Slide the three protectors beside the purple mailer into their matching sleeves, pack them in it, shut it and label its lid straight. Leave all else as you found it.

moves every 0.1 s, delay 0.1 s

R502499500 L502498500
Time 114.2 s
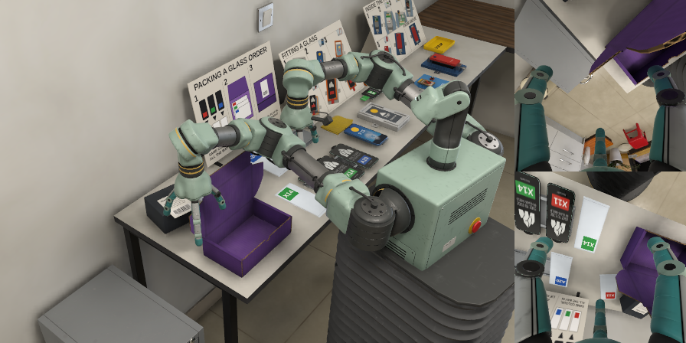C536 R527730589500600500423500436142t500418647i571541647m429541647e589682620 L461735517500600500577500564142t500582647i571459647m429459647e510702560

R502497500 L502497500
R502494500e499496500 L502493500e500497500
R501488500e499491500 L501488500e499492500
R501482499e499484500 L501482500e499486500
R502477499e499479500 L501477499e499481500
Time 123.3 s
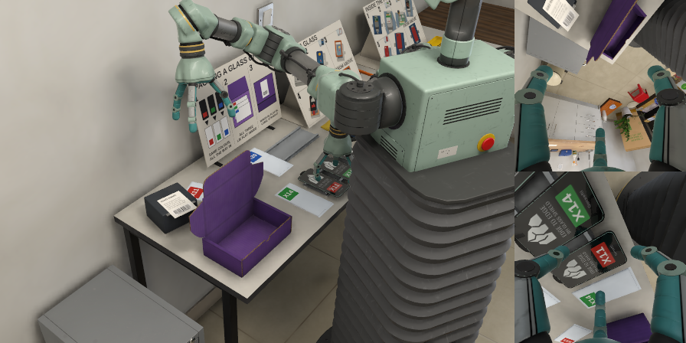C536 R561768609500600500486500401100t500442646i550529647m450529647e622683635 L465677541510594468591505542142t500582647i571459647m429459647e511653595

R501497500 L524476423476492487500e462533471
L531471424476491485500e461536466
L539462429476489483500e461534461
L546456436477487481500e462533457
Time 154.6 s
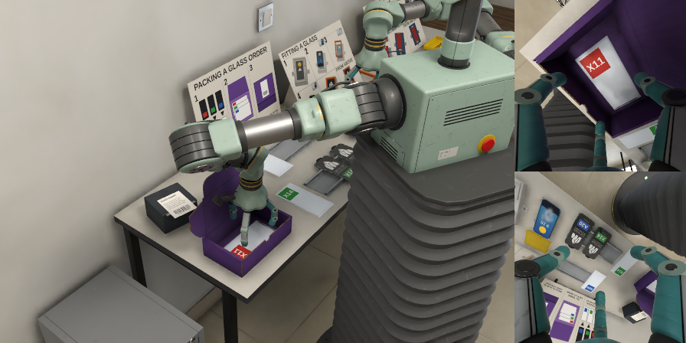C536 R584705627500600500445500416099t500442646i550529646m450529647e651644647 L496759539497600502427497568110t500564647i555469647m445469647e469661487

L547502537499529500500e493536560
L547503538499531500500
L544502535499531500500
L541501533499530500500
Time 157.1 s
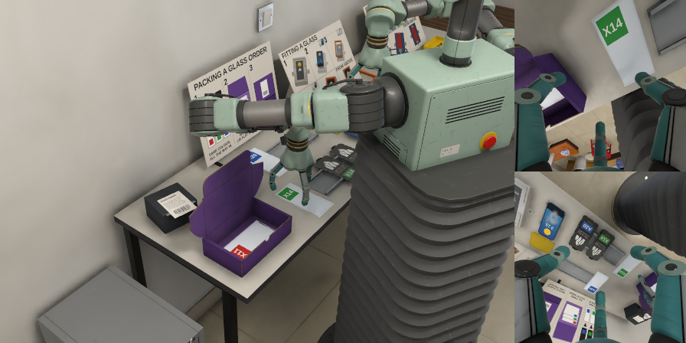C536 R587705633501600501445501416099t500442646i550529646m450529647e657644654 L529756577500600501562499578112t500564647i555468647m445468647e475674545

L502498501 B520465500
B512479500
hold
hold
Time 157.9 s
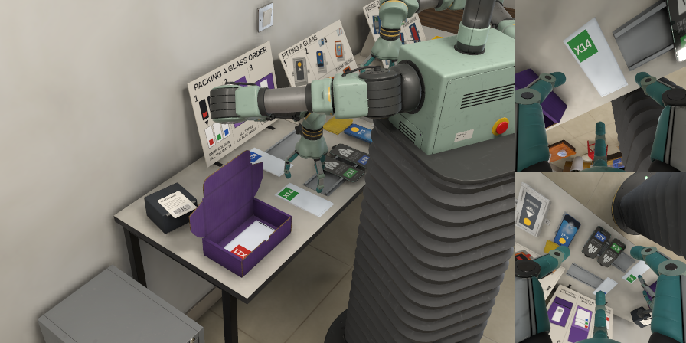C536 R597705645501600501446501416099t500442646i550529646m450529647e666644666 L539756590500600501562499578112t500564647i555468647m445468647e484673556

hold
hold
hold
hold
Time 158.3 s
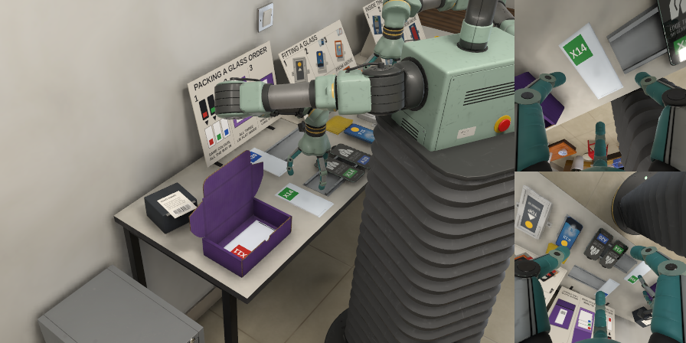C536 R600706648500600500445500416099t500442646i550529646m450529647e667644667 L541756593499600500563501578112t500564647i555468647m445468647e485673557

hold
hold
R495520495500495500500 L499503503
R488540488500490500500 L494507504
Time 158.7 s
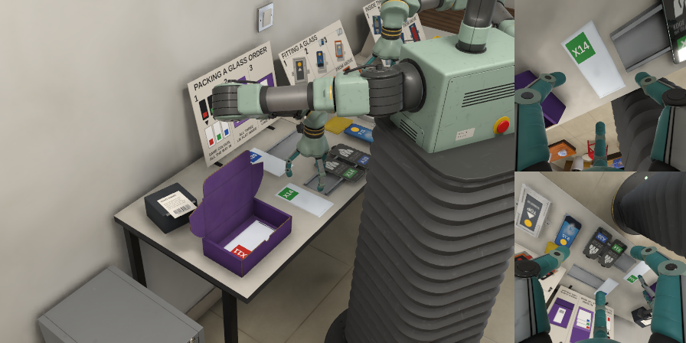C536 R599705647500600501446501416099t500442646i550529646m450529647e666644666 L540756591500600500562500578112t500564647i555468647m445468647e484673557

R480557481500487500500 L490511504
R477559480500487500500 L488512504
R477560479500488501500 L489512504
R478560480500488501500 L490511505
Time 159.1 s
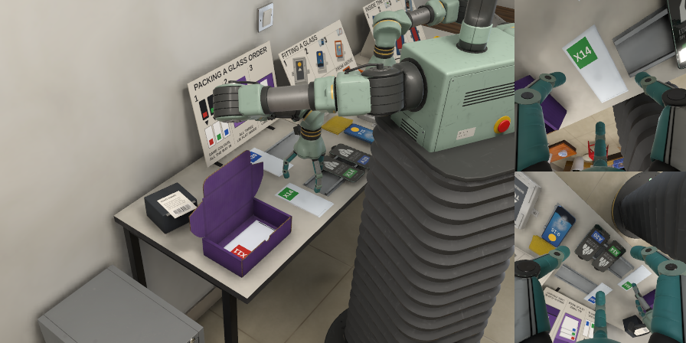C536 R593721643500600500456500410099t500442646i550529646m450529647e658654666 L537759593500600500562500578112t500564647i555468647m445468647e484674556

R479560480500489501500 L490511506
R480560481500489501500 L491510506
R479560481500489501500 L491511505
R479560481500489501500 L490511505
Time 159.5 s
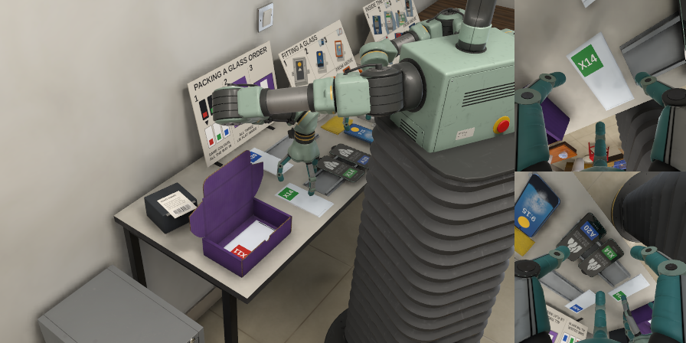C536 R585742636500600500469500405099t500442646i550529646m450529647e649669663 L533764595500600500563500578112t500564647i555468647m445468647e484675555

R478560480500488500500 L489511505
R480556481500489500500 L490510505
R486539486501492501500 L494507503
R494520493501496501500 L498503501
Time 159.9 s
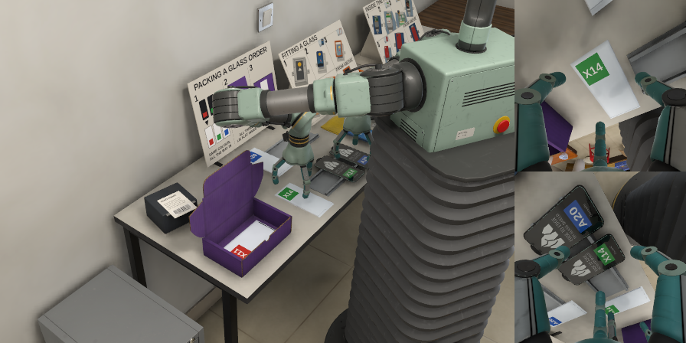C536 R578763629501600499482500402099t500442646i550529646m450529647e639683656 L529768597500600500563500578112t500564647i555468647m445468647e485676554

hold
hold
hold
R501511499 L503517496500499500500
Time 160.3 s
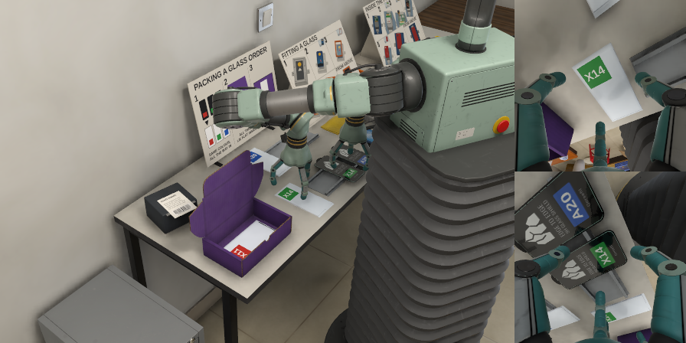C536 R576769628500600500486500401099t500442646i550529646m450529647e637686654 L528769597500600500563500578112t500564647i555468647m445468647e485677554

R500522498500499500500 L503534494
R500527498 L503538493
R500520499 L502527496
R501511500 L502512498
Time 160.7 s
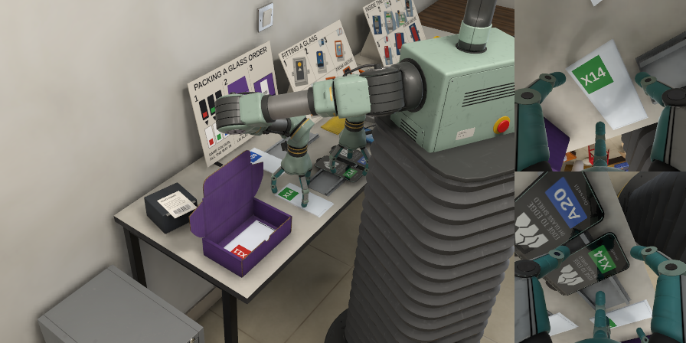C536 R576774628500600500486500401099t500442646i550529646m450529647e636690652 L529778596500600499562501579112t500564647i555468647m445468647e486682555

hold
hold
L501503499
Rt500506500i496498500m504498500 Lt500492500i496503500m504503500
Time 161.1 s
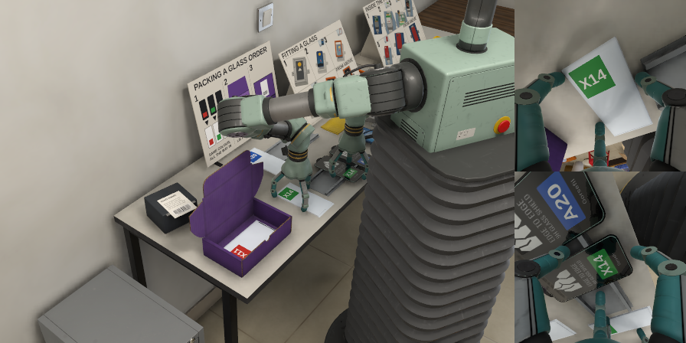C536 R576778628500600500487500401099t500442646i550529646m450529647e636692651 L529780596499600499562501579113t500564647i556467646m445467646e487684555

Rt500514500i489494500m510494500 Lt500485500i489507500m511507500
Rt500513500m510494500
Rt500508500i489494500m510494500 Lt500496501i488507501m512508501
Rt500504500i496497500m504497500 Lt500505500i488508501m501502501
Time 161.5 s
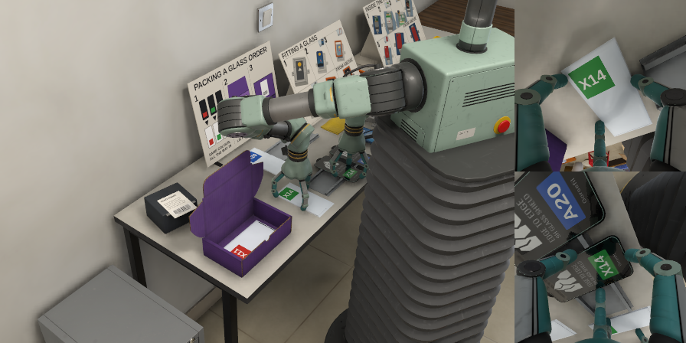C536 R576777628500600500487500401079t500454647i541524646m457525647e636692651 L529780596500600500562500579101t500556646i551469646m449469646e487684555

Rt500504500i496497500m504497500 Lt500505500i498502501m502502501
Rt500502500i498499500m503498500 Lt500499500i493505500m508505500
Rt500505499i493496499m508496499 Lt500489500i486509499m516509499
Rt500509498i489494498m512493498 Lt500485500i481512499m521512499
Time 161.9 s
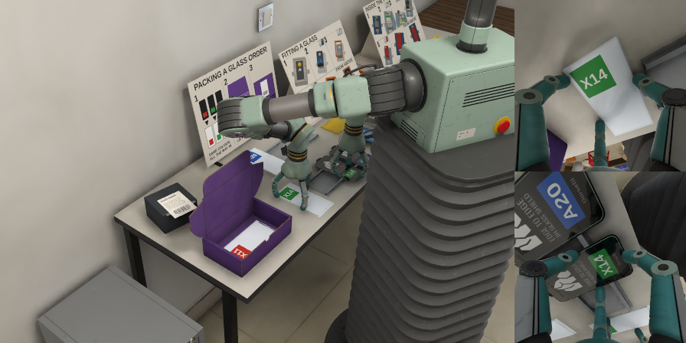C536 R576777628500600500487500401075t500455647i539522647m459524647e636692651 L529780596499600500562500579100t500560646i549471646m450471646e487684555

Ri488493498 Lm519512499
R501499499m512492498 Li486510499
R501497499 L501501499
R501492500 L502496499
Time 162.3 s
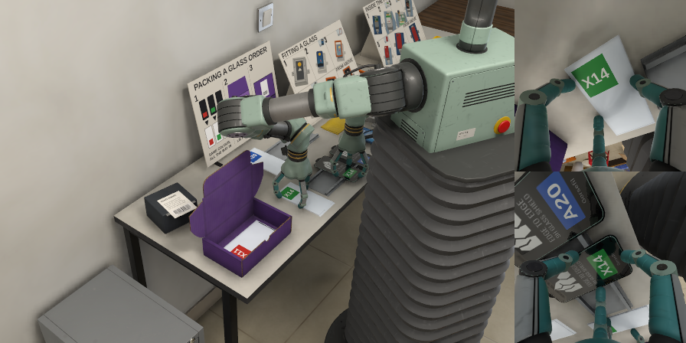C536 R576777628500600500487500401073t500456646i538520647m459524647e636692651 L529780596499600500562500579085t500557647i540474646m461474646e487683555

R501481500 L502485499
R501472500 L502475499
R501475499 L501475500
hold
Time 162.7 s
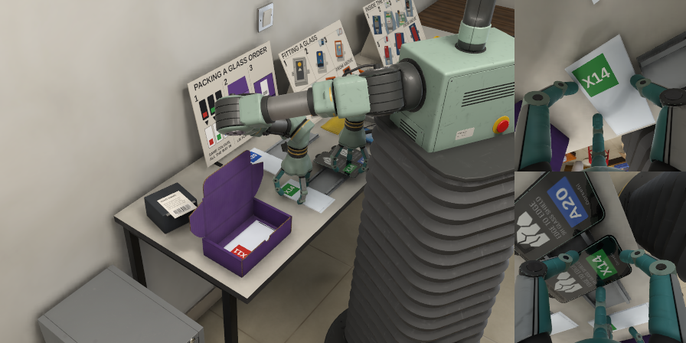C536 R576772628500600500487500401073t500456646i537519647m459524647e637689653 L529775596500600500562500579079t500557647i535475646m466475646e486682554

hold
hold
hold
R514480504500494500500 L503482513500492500500e499491509
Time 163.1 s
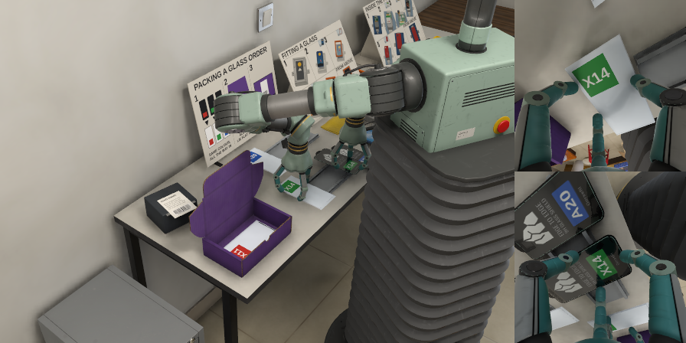C536 R576769628500600500487500401073t500456646i537519647m459524647e637687654 L529773596500600500562500579079t500557647i535475646m466475646e485680554

R527461509500488500500 L504465526500483500500e500486516
R538445513500483500500 L506450537500475500500e500481521
R540442514499481500500 L507447538500472500500e502482522
R540442514499479500500 L506449537500471499500e502481521
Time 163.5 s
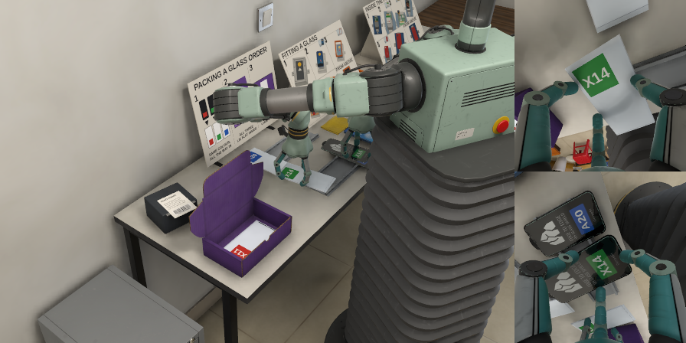C536 R584757631500600500500500400073t500456646i537519647m459524647e643679659 L530762604500600500545500589079t500557647i535475646m466475646e485676557

R539442513499477500500 L505452535500470499500
R538442513500474500500 L504455533500469499500
R534446511500474499500 L505458530500469500500
R511467504500480499500 L505461528500470500500
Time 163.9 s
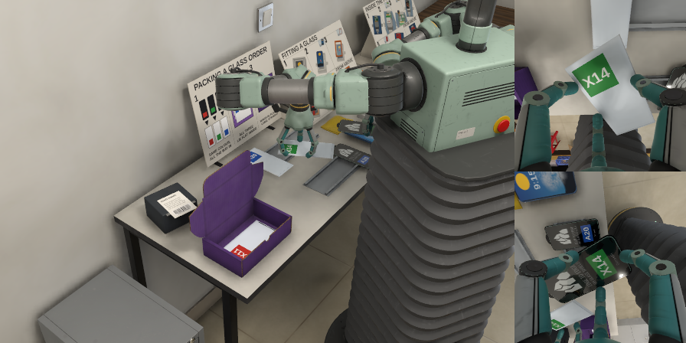C536 R597738636499600500528500404073t500456646i537519647m459524647e656662666 L531746617501600500511500599079t500557647i535475646m466475646e486670564

R488491496499489499500 L504465525500472500500
R479505493 L503476517500480499500
hold
hold
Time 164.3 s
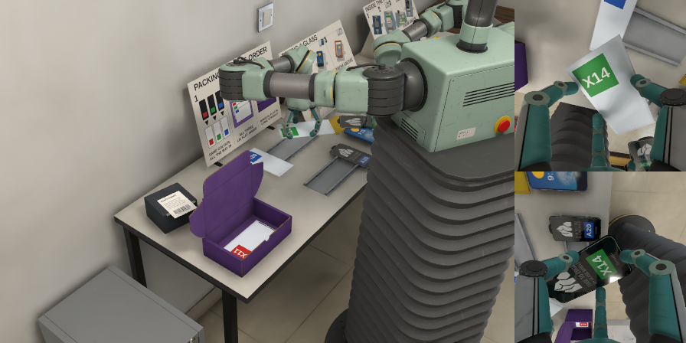C536 R594734636500600499541499409073t500456646i537519647m459524647e655655666 L532736625502600501481500598079t500557647i535475646m466475646e487666570

hold
L502498499500500501500
hold
hold
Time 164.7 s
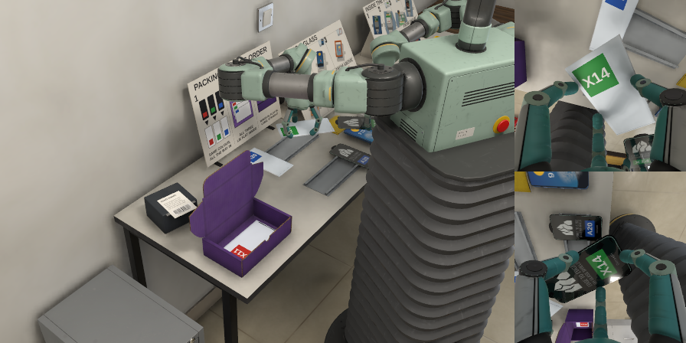C536 R594734635501600499541499409073t500456646i537519647m459524647e654655666 L532735625502600501480500598079t500557647i535475646m466475646e488666570

hold
L501499499
R497498498
R492498496501500500500
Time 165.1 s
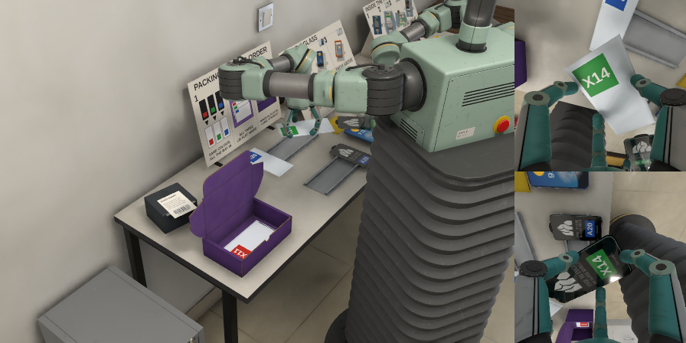C536 R594734635501600499541499409073t500456646i537519647m459524647e654655666 L532735625501600501480500598079t500557647i535475646m466475646e488666570

R489498496501500499500
R491500496
R495502498
R499504499
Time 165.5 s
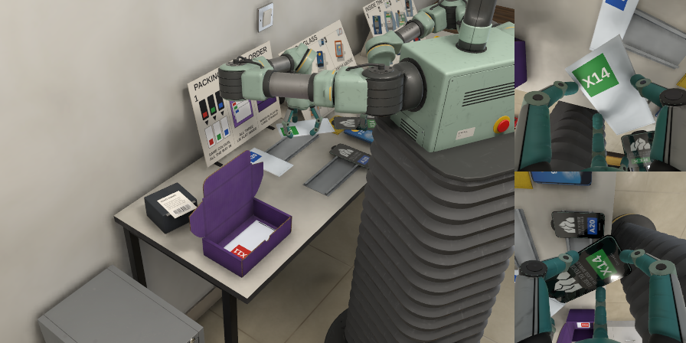C536 R590734634502600500540499409073t500456646i537519647m459524647e650655665 L532735625501600501480500598079t500557647i535475646m466475646e488666570

R500503499
R499501499
R497500498
R495499498
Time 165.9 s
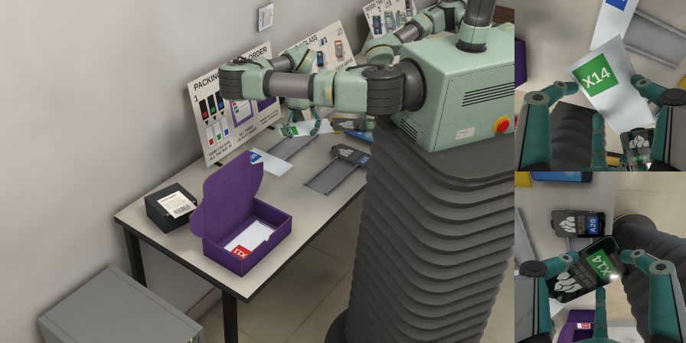C536 R589735634501600500541499409073t500456646i537519647m459524647e649656664 L532736625501600500480500598079t500557647i535475646m466475646e488666571

R495499500500497500500
R494499506500491500500
R495499509500487500500
R496499510500486500500
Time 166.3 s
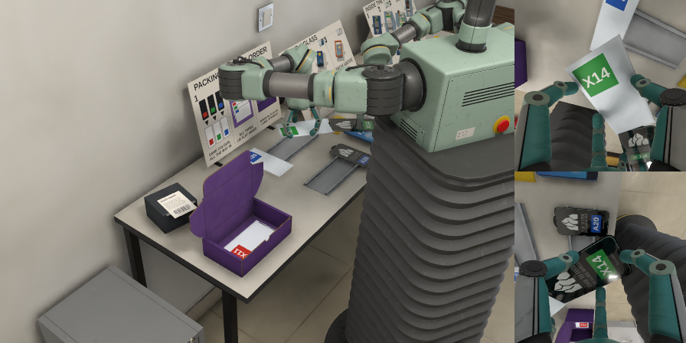C536 R587735635501600500546499411073t500456646i537519647m459524647e647656664 L532736625501600500480500598079t500557647i535475646m466475646e488666571

R496499509500488500500
R495499507500489500500
R492499507500490500500
R489499506500491500500
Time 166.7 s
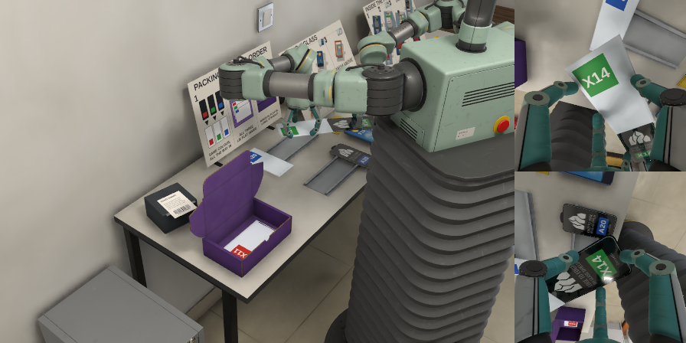C536 R585735638501600500558499418073t500456646i537519647m459524647e647655664 L532736625501600500480500598079t500557647i535475646m466475646e488666571

R485499504500493500500
R481499501
R482499498
R488499498
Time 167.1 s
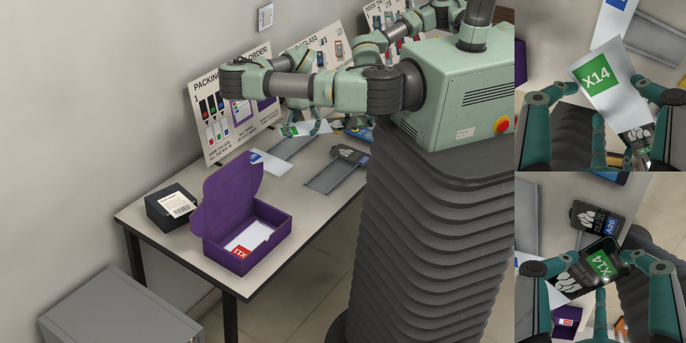C536 R579735640501600500564499423073t500456646i537519647m459524647e643654662 L532736625501600500480500598079t500557647i535475646m466475646e488666571

hold
hold
hold
Ri490496498
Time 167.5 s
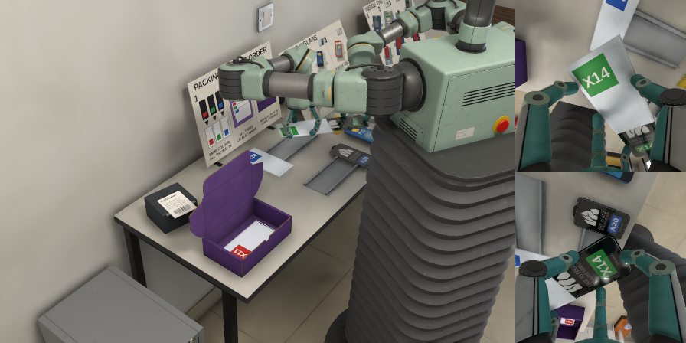C536 R577735640501600500564499423073t500456646i537519647m459524647e640654661 L532736625501600500480500598079t500557647i535475646m466475646e488666571

Rt500504500i495499499m508495499
Rt500496500i503504500m500499500
Rt500490500i509507500m495502500
Rt500489500i510508500m493503500
hold
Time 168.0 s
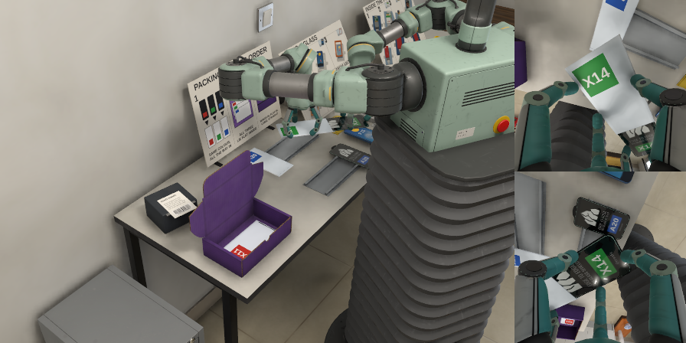C536 R577735640501600500564499423077t500453646i539522647m459524647e640654661 L532735625501600500480500598079t500557647i534475646m466475646e488666571

Rt500497500m497502500
hold
R502498499500499501500
R505498500499498508500
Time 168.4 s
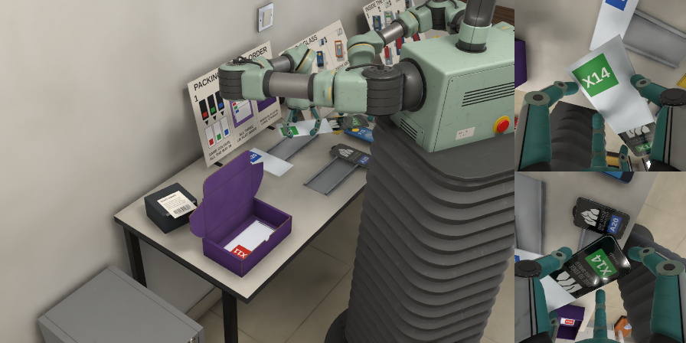C536 R577735640501600500564499423092t500446646i547527647m453527647e640654661 L532735625501600501480500598079t500557647i534475646m466475646e488666571

R508498501498497516500e536509511
R508498501496497521500
R505497501496500522500
R496497502497509516500
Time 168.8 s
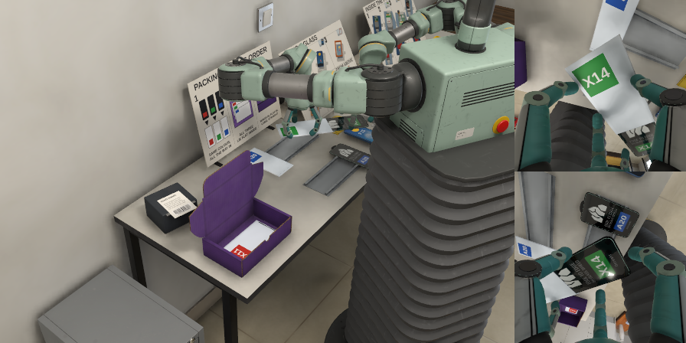C536 R578735640484599497566508425092t500446646i547527647m453527647e649657664 L532736625501600501480500598079t500557647i535475646m466475646e488666571

R487497505499520509500
R481498506500527503500
R479498507501530501500
R479499508501530500500
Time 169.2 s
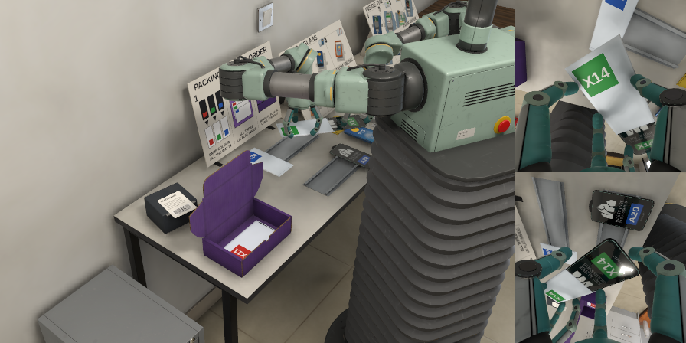C536 R573734642473596500546513412092t500446646i547527647m453527647e654662665 L532735625501600501480500598079t500557647i534475646m466475646e488666570

R480498509501530500500
R480498509500531500500
R481498508500531500500
R480499508500531500500
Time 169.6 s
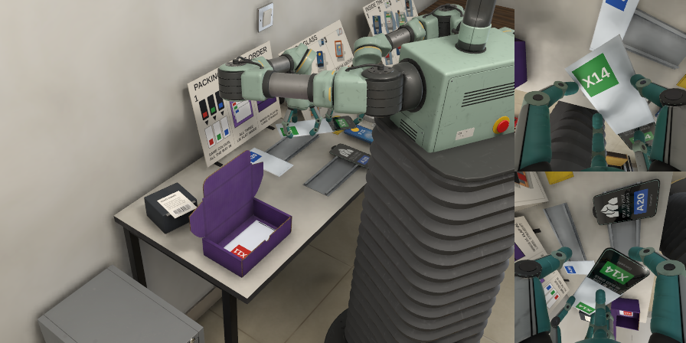C536 R566734645476596510512514402093t500446646i547527647m453527647e647664663 L532735625501600501480500598079t500557647i534475646m466475646e488666571

R480498508501530500500
R479498508501530500500
R480498507501528500500
R482498504501520501500
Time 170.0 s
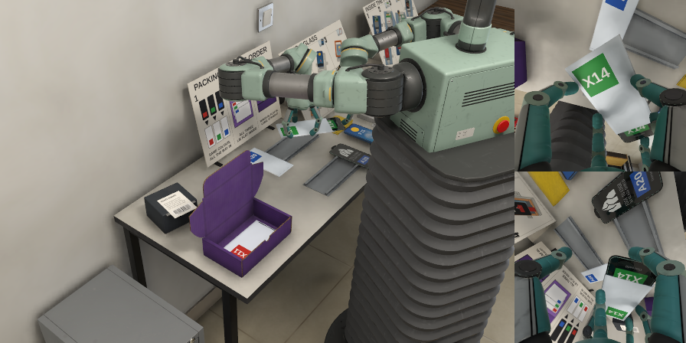C536 R559734649481596518477514404093t500446646i547527647m453527647e637665660 L532735625501600501480500598079t500557647i534475646m466475646e488666571

R484498500
R487498498
R490499497500501500500
R494499498
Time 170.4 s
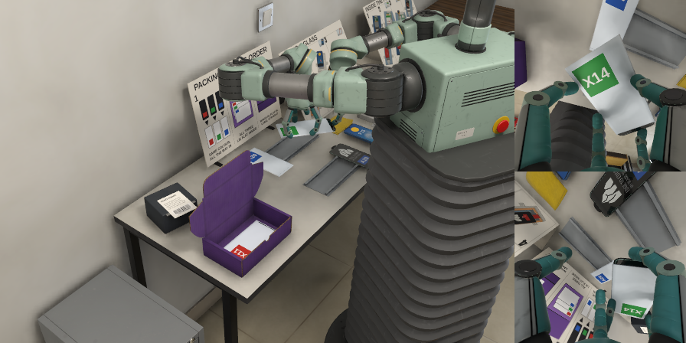C536 R553734649483596521464514408093t500446646i547527647m453527647e630666656 L532735625501600501480500598079t500557647i534475646m466475646e488666571

R499498499
R508497501
R516496502
R516496502
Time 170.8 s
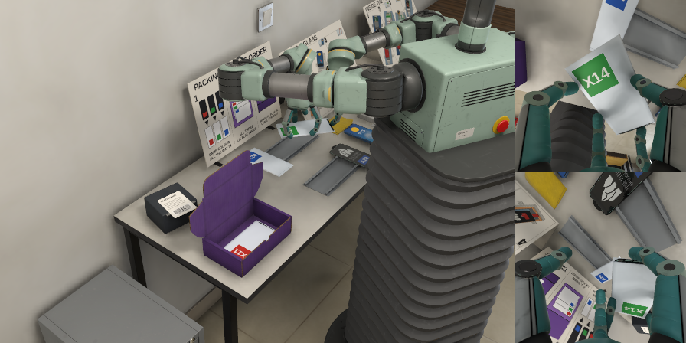C536 R553734649484596521464514408093t500446646i547527647m453527647e629666656 L532735625501600501480500598079t500557647i534475646m466475646e488666571

hold
hold
hold
hold
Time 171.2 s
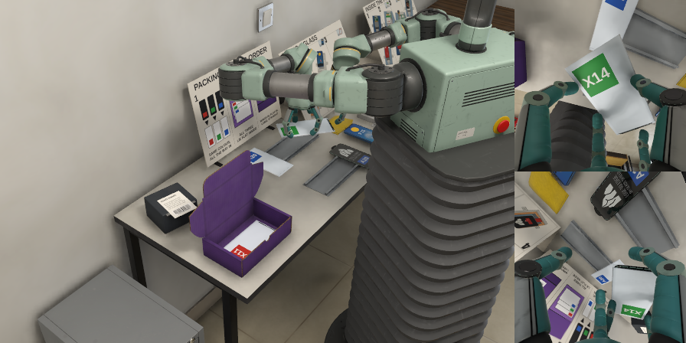C536 R556733650483596521464514408093t500446646i547527647m453527647e632665657 L532735625501600501480500598079t500557647i534475646m466475646e488666571

R508506499499498499500t500496500i503502500m496502500 L505496486501498495500
R515512498497497498500 L510494472502496490500
R521518498496496496500 L512492459504494486500
R522518497496495496500 L510491453504493485500
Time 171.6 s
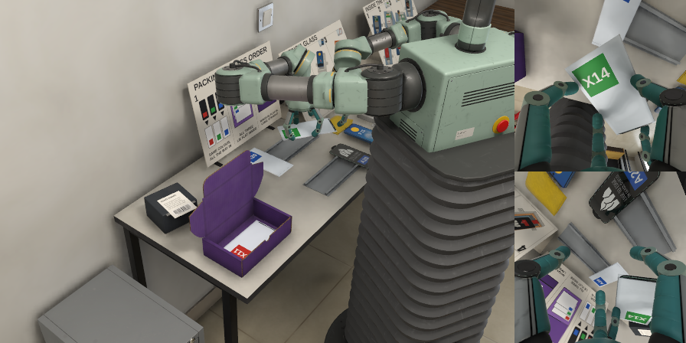C536 R558736649484597519466513407099t500442646i549529647m451529647e633666658 L534735620508600502477500597079t500557647i534475646m466475646e486667566

R522519497496495496500 L503490445506491482500
R522520497496495496500 L497489437506490481500
R521519497496496497500 L489490432505489485500
R521519497496496497500 L483492431503490492500
